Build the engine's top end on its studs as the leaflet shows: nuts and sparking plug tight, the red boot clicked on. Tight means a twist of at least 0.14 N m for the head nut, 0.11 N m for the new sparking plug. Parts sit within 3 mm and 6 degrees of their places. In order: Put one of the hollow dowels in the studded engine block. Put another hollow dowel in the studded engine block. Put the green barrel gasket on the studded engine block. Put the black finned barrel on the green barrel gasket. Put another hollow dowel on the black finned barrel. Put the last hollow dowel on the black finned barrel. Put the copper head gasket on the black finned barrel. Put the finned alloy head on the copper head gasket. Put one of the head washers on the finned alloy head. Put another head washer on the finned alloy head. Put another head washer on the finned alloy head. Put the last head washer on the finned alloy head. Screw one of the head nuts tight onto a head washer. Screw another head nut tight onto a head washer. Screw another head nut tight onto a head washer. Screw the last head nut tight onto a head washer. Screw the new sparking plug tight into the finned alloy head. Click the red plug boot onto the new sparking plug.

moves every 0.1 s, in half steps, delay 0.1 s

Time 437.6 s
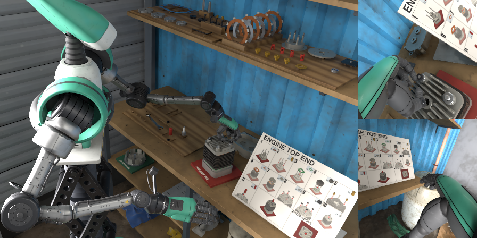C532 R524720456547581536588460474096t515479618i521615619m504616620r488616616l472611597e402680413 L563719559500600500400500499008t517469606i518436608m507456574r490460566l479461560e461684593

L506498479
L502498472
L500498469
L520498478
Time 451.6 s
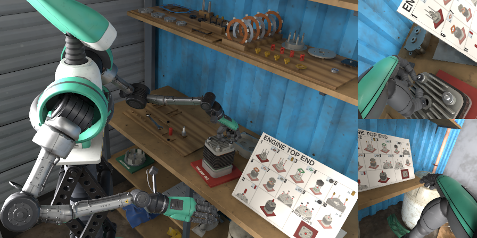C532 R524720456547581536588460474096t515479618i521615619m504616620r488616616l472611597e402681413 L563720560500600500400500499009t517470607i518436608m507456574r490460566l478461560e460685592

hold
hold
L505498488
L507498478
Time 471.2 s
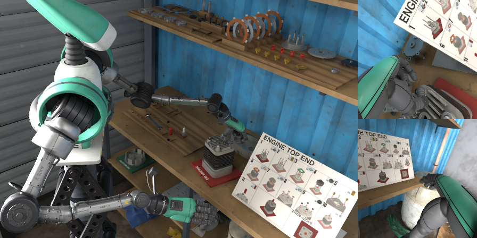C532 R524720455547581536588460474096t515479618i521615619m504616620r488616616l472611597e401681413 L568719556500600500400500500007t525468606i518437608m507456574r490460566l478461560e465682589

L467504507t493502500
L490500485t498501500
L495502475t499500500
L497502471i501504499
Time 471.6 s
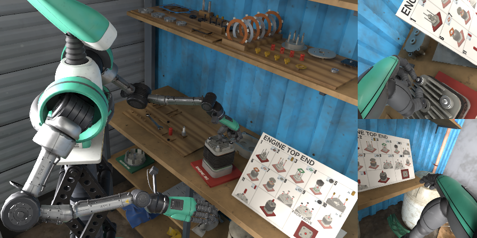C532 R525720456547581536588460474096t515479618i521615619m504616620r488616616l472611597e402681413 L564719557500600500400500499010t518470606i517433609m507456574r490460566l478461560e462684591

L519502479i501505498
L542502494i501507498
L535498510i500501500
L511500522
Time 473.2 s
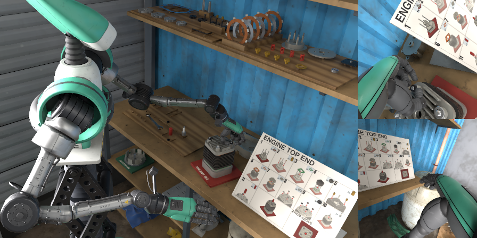C532 R524720455547581536588460474096t515479618i521615619m504616620r488616616l472611597e402681413 L569719553499600500400499499008t518470606i518438607m507456574r490460566l478461560e466681586

L502500527t499500500
L500500531i500499500
L478502527t494500500
L454504520t493499500e465520535
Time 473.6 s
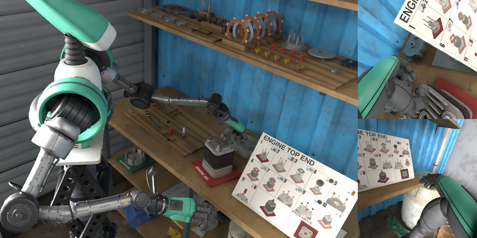C532 R524720455547580536588460474096t515479618i521615619m504616620r488616616l472611597e401681413 L569719555500600500400500499009t524470607i518437608m507456574r490460566l478461560e466681587

L467504507t492499499
L490502485t499500500
L495502473t501500500
L497500469i500504499
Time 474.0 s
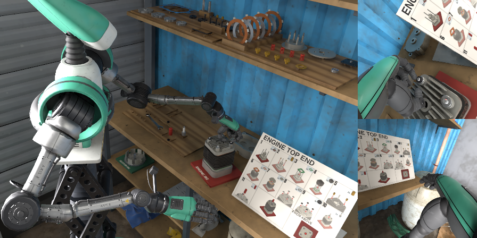C532 R525719457547581536588460474096t515479618i521615619m504616620r488616616l472611597e402680413 L564719558500600500400500499010t516469606i517433608m507456574r490460566l479461560e462684591

L520502478i501505499
L542504493i501506498
L533498511i500501500
L510498521
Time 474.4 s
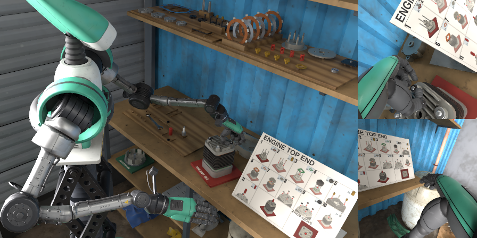C532 R524720455547581536588460474096t515479618i521615619m504616620r488616616l472611597e402681413 L568719553499600500400499499008t517470607i518437608m507456574r490460566l479461560e466681587

L501500528
L499502530
L478504527t494499500
L456504522t493499500
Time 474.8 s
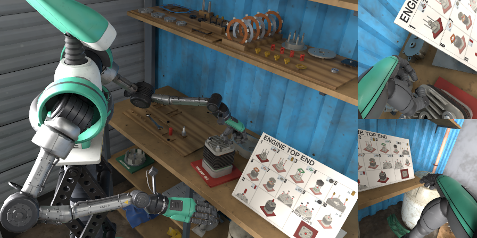C532 R524720455547580536588460474096t515479618i521615619m504616620r488616616l472611597e401680413 L568719556500600500400500499009t524470607i518437608m507456574r490460566l479461560e465682589

L462504517t492499499
L483500504t499500500
hold
Li500501499
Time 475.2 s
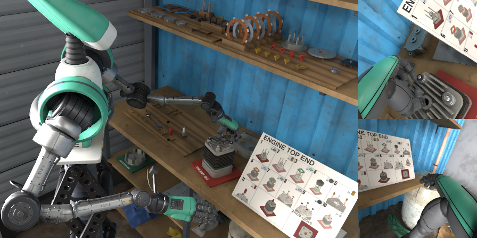C532 R525719456547581536588460474096t515479618i521615619m504616620r488616616l472611597e402680413 L563719559500600500400500499008t516469606i517436608m507456574r490460566l479461560e461684592

hold
hold
L502498487
L505498475i501502499
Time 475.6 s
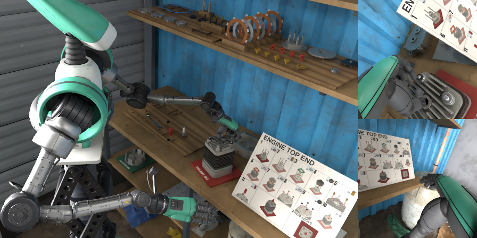C532 R525720456547581536588460474096t515479618i521615619m504616620r488616616l472611597e402680413 L563719559500600500400500498009t517469607i517436608m507456574r490460566l479461560e461684592

L501498467
L499500462
L520500465i501504498
L542500469i500503499
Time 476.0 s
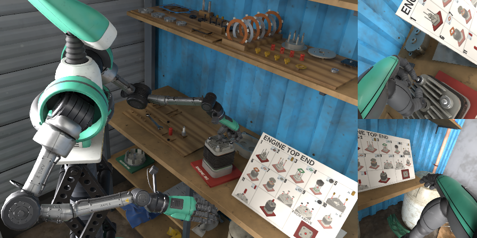C532 R525719457547581536588460474096t515479618i521615619m504616620r488616616l472611597e402680413 L563719558500600501400500497009t517470607i517434608m507456574r490460567l478461560e462684590

L535498486
L513500515i500499501
L503500529t500500499
L500500534
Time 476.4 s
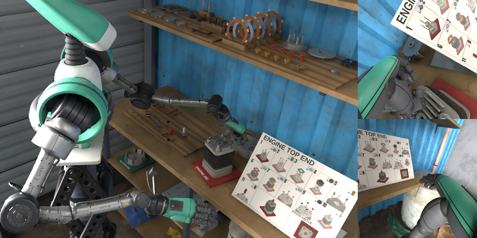C532 R525720455547581536588460474096t515479618i521615619m504616620r488616616l472611597e401680413 L569719554499600500400499499009t519470607i518437608m507456574r490460566l478461560e466681587

L478500529t497499499
L454502520
L465502506t493499499
L489500483t498500500
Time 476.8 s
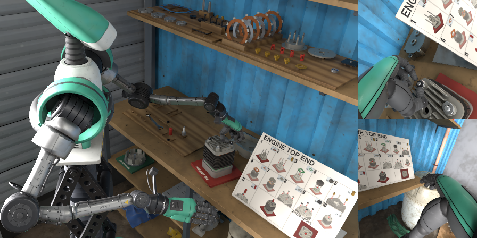C532 R525720455547581536588460474096t515479618i521615619m504616620r488616616l472611597e402680413 L564719558500600501400500499009t519470606i518436608m507456574r490460566l478461560e462683591

L497500471i500503499
L499500464
L521502469t501500500
L544502471
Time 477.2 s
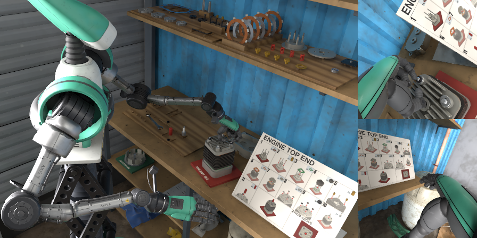C532 R525719457547581536588460475096t515479618i521615619m504616620r488616616l472611597e402680413 L563719558500600501400500497010t517470606i517434609m507456574r490460567l478461560e462684590

L535498483
L513498512
L502500527t499499500
L500500534
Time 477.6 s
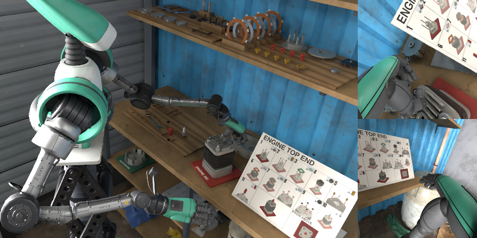C532 R525720455547581536588460474096t515479618i521615619m504616620r488616616l472611597e402680413 L569719554499600500400499499010t520471607i518437608m507456574r490460566l478461560e466681587

L478500529t496498500e482508528
L456502519t494498499
L466502503t493498499
L490500482t498500499
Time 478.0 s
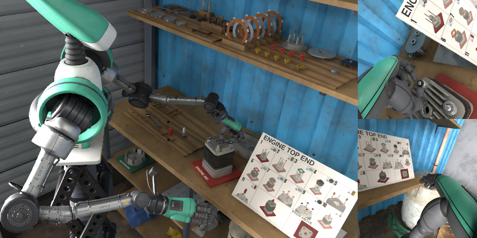C532 R525720455547581536588460474096t515479618i521615619m504616620r488616616l472611597e402681413 L564719558500600501400500499008t518470607i518437608m507456574r490460566l478461560e462683591

L497500471t500501500
L498500467
L521502469
L542504475
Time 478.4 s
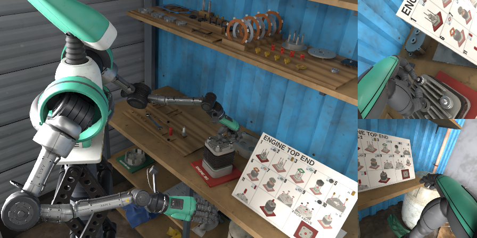C532 R525719457547581536588460475096t515479618i521615619m504616620r488616616l472611597e402681413 L563719557500600501400500497010t517470606i517434609m507456574r490460566l478461560e462684591

L535500501
L511498519
L502500530
L499502533t498499500
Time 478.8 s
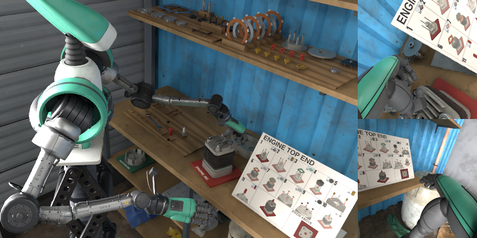C532 R525720455547581536588460474096t515479618i521615619m504616620r488616616l472611597e402681413 L569719554499600500400499499010t519471607i518437608m507456574r490460566l479461560e466681587

L476504528t495498500
L454504520t494499500
L465504509t492501500
L488500486
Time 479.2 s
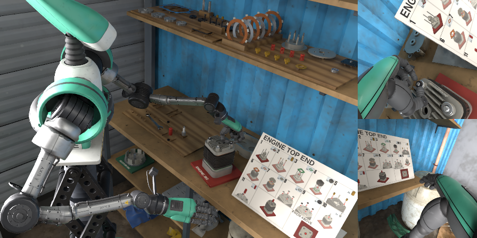C532 R525720456547581536588460474096t515479618i521615619m504616620r488616616l472611597e402681413 L564719558500600501400500499009t518469607i517435609m507456574r490460566l479461560e461684592

L496500474t499501500
L498500467t501501500
L521500469
L543502474
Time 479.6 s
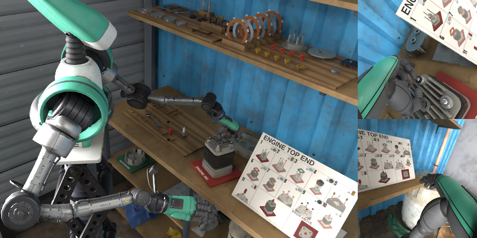C532 R524719457547581536588460475096t515479618i521615619m504616620r488616616l472611597e402681413 L564719557500600500400500498010t517470606i517434609m507456574r490460566l478461560e463683589

L534500500
L510498518
L502498530
L500500534t498499500
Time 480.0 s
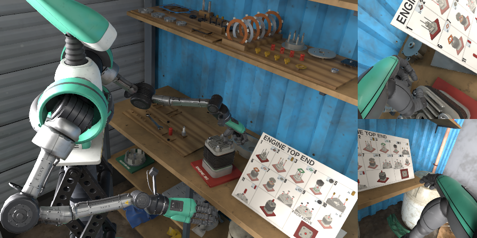C532 R525720455547581536588460474096t515479618i521615619m504616620r488616616l472611597e402681413 L569719554499600500400499499009t519470606i518437608m507456574r490460566l479461560e466681587

L476504528t495499500
L456504519t494499500
L465504509t490501500
L488500486t498500500
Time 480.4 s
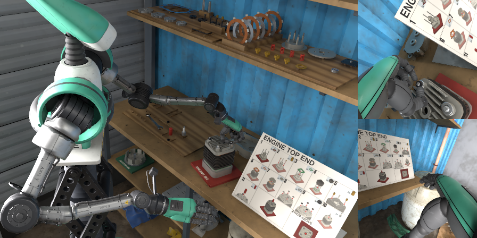C532 R525720455547581536588460474096t515479618i521615619m504616620r488616616l472611597e402681413 L565719558500600501400500499008t519469606i518436608m507456574r490460566l479461560e462683591

L496500474
L498500467
L519500470t501501500i501504498
L542502478i501505498
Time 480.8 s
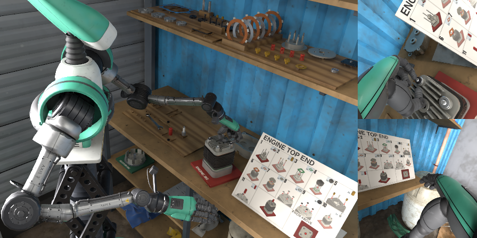C532 R525719457547581536588460475096t515479618i521615619m504616620r488616616l472611597e402681413 L563719557500600501400500498010t517469606i517433609m507456574r490460566l479461560e462684590

L535500504
L511498519i500500501
L502498530
L499502533t498498500i500499500
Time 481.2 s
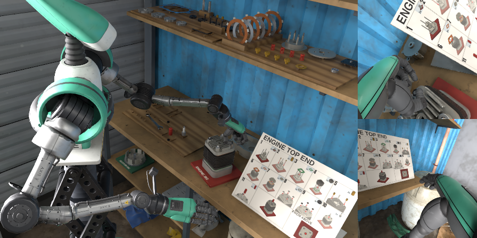C532 R524720455547581536588460474096t515479618i521615619m504616620r488616616l472611597e402681413 L569719554499600500400499499009t519471607i518438607m507456574r490460566l479461560e466681586

L476504528t496498500
L456506522e464520538
L462504520t492502500
L481500506t497502500
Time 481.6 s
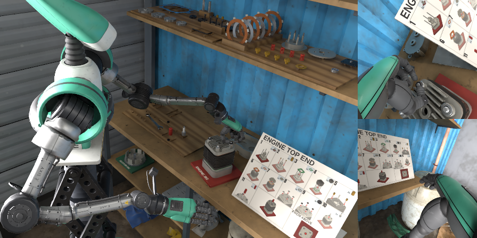C532 R525720455547581536588460474096t515479618i521615619m504616620r488616616l472611597e402681413 L565719558500600501400500499007t520468606i518437608m507456574r490460566l479461560e462683591

Lt499501500
Lt500501500
hold
Li500502500
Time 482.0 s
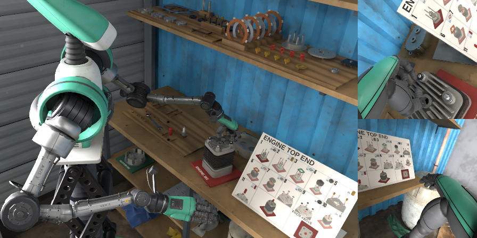C532 R524719456547581536588460474096t515479618i521615619m504616620r488616616l472611597e402681413 L562719559500600500400500499009t517470606i518436608m507456574r490460566l479461560e461684593

L502500496500494500500i500501500
L504500492500480500500
L508500488500460500500
L514500483500442500500e529488463
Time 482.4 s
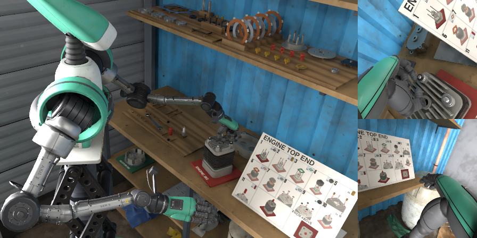C532 R524720456547581536588460474096t515479618i521615619m504616620r488616616l472611597e402681413 L563719559500600500400500492008t517470606i518437608m507456574r490460566l479461560e461684591

L514498483502438499500e534480460
L512498487503448497500
L508498494502466499500
Li500499500
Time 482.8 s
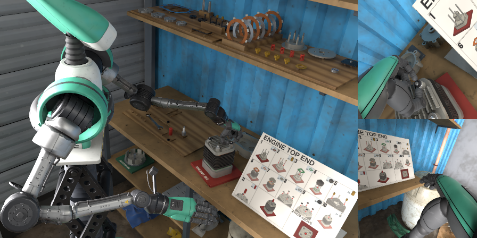C532 R525720455547581536588460474096t515479618i521615619m504616620r488616616l472611597e402681413 L565719556500600500411500454009t517470606i518436608m507456574r490460566l479461560e467682583

hold
hold
hold
hold
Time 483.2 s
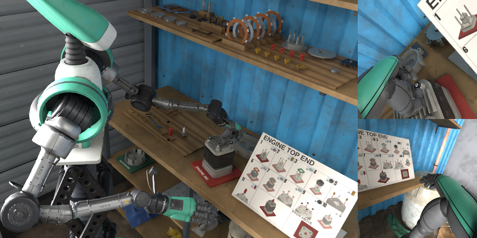C532 R524720456547581536588460474096t515479618i521615619m504616620r488616616l472611597e402681413 L566719556500600500414500449009t517470606i518436608m507456574r490460566l479461560e468681581

L500500500t500498500i500503500
L501500502500502500500t501497499i501503499r500500499
L500500503t500498500i500502500
L500500503t500497500i500505500
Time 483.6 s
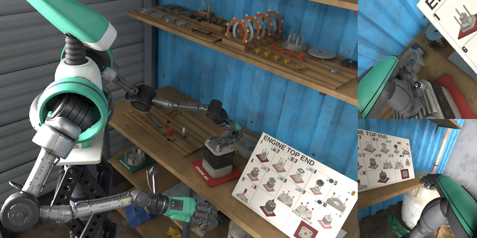C532 R524720456547581536588460474096t515479618i521615619m504616620r488616616l472611597e402681413 L566720556500600500414500449006t517468606i518438607m507456574r490460566l479461560e468681581

hold
Lt500497500i500505500
Lt500501500i500501499
Lt501493496i502508495m500500498r500500499l500500498
Lt502485491i503515490m500500497r500500497l501500497
Lt503481489i504518488m500500497
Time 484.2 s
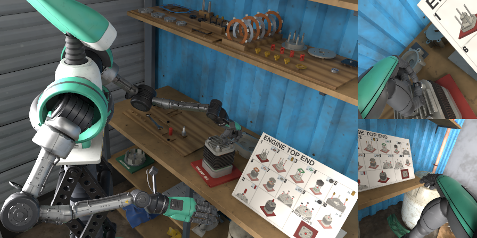C532 R524720456547581536588460474096t515479618i521615619m504616620r488616616l472611597e402681413 L566720556500600500414500449002t517466606i518442608m507456573r490460565l479461559e468681582

Lm500500497r500500497l501499497
Lt502480488i503520487m500500497r500500497
L500504500m500500497l500500498
Lm500500497r500500497l500500498
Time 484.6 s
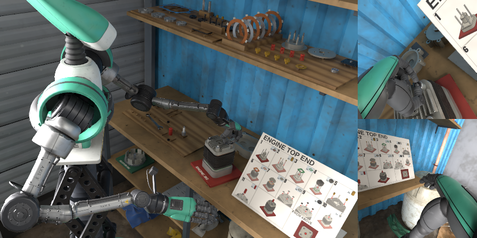C532 R524720456547581536588460474096t515479618i521615619m504616620r488616616l472611597e402681413 L566719556500600500414500449002t518465606i519442608m507456569r491460561l479460555e468681582

L500508500m500500497l500500498
Lm500500497r499499497l500499498
L500510497
Lm500499498l500499498
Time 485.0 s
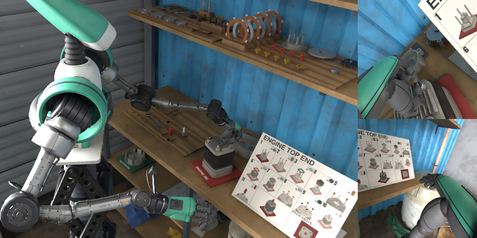C532 R524719456547581536588460474096t515479618i521615619m504616620r488616616l472611597e402681413 L566719556500600500414500449002t518465606i519442608m507456564r490459557l479459552e468681582

Lm500499498r500499499
hold
L500510500500502500500
L500510500500516500500r500499499l500499500
L502510499500530503500
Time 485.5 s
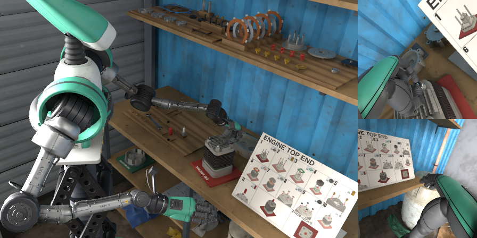C532 R524720456547581536588460474096t515479618i521615619m504616620r488616616l472611597e402681413 L566719556501600500413501451002t518465606i519442608m507455563r490458557l478459551e468681582

L502510499500536503500
L502510499501538502500
L502510499500538500500
L503510500500534500500
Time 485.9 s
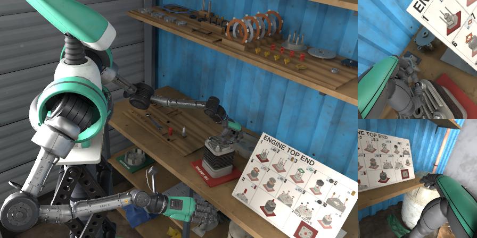C532 R524719456547581536588460474096t515479618i521615619m504616620r488616616l472611597e402681413 L566719556500600500403501474002t518465606i519442608m507455563r490457556l478458551e466682586

L503510500498522501500
hold
L502510499501504502500
hold
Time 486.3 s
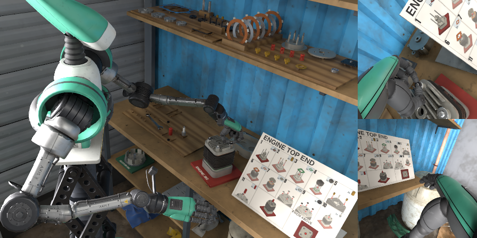C532 R524719456547581536588460474096t515479618i521615619m504616620r488616616l472611597e402681413 L566719556501600499401501486002t519466606i519442608m507455563r490457556l478458551e465682589

hold
L501510502498514501500
L501510502500528503500
L500510503501534502500
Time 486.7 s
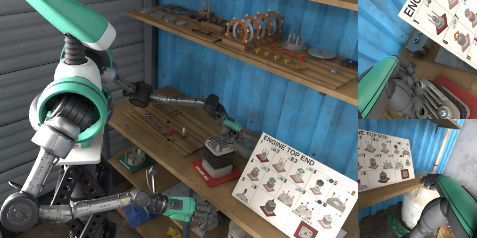C532 R524719456547581536588460474096t515479618i521615619m504616620r488616616l472611597e402681413 L566719556501600499400501493002t519466606i519442608m507455563r490457556l478458551e465682590

L500510503501532502500
L500510503500522500500
hold
hold
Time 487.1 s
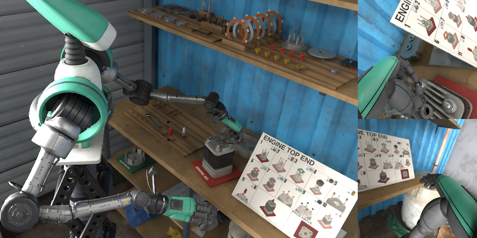C532 R524720456547581536588460474096t515479618i521615619m504616620r488616616l472611597e402681413 L566719556501600500401501511002t520466606i519442608m507455563r490457556l478458551e464681593

L500510503500514503500
L500510503500528503500
L500510503501534502500
L498510501501532502500
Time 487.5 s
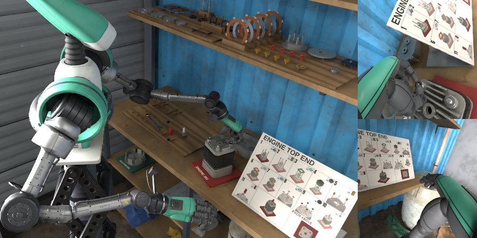C532 R524720456547581536588460474096t515479618i521615619m504616620r488616616l472611597e402681413 L566719556500600500403501523002t521466606i519442609m507455563r490457556l478458551e464680594

L498510501501522502500
hold
hold
hold
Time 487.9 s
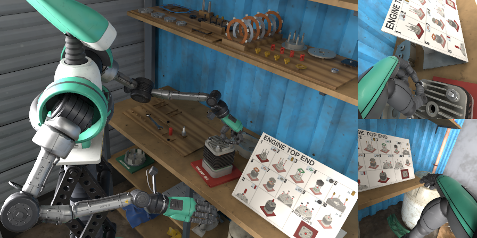C532 R524720456547581536588460474096t515479618i521615619m504616620r488616616l472611597e402681413 L566719556501600500406501535003t522466606i518442609m507455563r490457556l478458551e465678595

L498510501498514501500t497480487i505520485
L498510501498526501500
L500510503501522502500
L500510503
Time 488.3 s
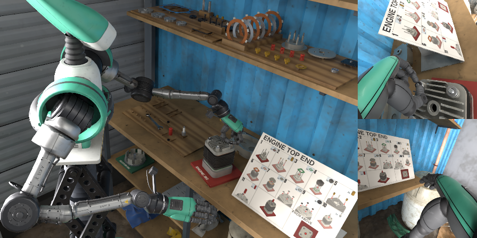C532 R524720456547581536588460474096t515479618i521615619m504616620r488616616l472611597e402681413 L566719556501600500411501546003t522466606i518442609m507455563r490457556l478458551e466677596

hold
hold
L501500502500500500500t496480488
hold
hold
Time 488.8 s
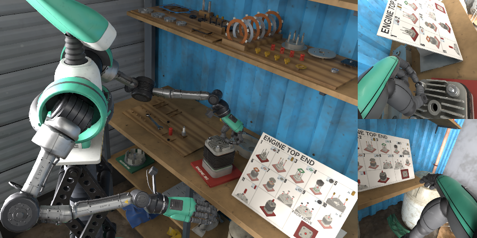C532 R524720456547581536588460474096t515479618i521615619m504616620r488616616l472611597e402681413 L566719556500600500411500546003t522466607i518442609m507455563r490457556l478458551e466677595

hold
L500500500500500500500
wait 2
Lt496480487i505521484
Lt498486492i503515490
Lt499496498i501505498
Lt500501500i500499500
Lt500502500i499498500
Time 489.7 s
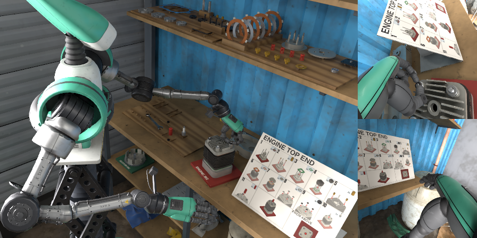C532 R524720456547581536588460474096t515479618i521615619m504616620r488616616l472611597e402681413 L566719556500600500411500546003t522466607i519442609m507455563r490457556l478458551e466677596

Lt500502500i499497500
Lt500502500
Lt499502500i499496500m500501502r500501502l500501501
L498496501t498502500i500497499m500501506r500501504l500502503
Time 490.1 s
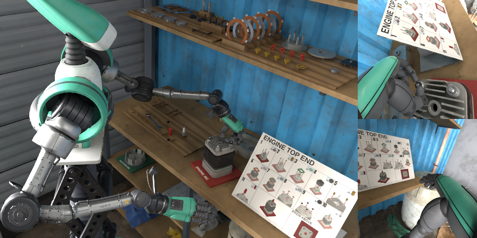C532 R524720456547581536588460474096t515479618i521615619m504616620r488616616l472611597e402681413 L566719556500600500411500546006t521468607i518439609m507455563r490458556l478458551e466677596

L500496503500502500500t497501500l501502506
L500498503m500500506r500501506l500501504
Lt498500500m500500506l500500502
Lr500501505l500500502
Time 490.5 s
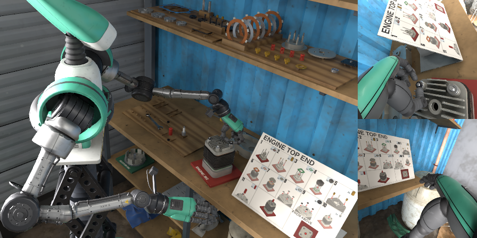C532 R524720456547581536588460474096t515479618i521615619m504616620r488616616l472611597e402681413 L566719556500600500412500547008t519470607i518436608m507456570r490459562l478460556e466677596

Lr500500502
Lr500500502
Ll501500501
L498498501
Ll500500501
